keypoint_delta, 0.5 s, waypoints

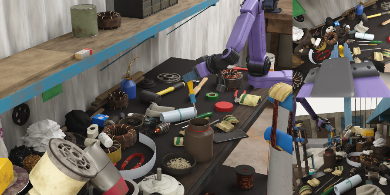R 146 626 1725, -61 54 57, 68 0 73, 18. Camera 943, -1 38 93, 100 2 0

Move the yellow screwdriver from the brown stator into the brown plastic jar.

R504521495514501513490500488
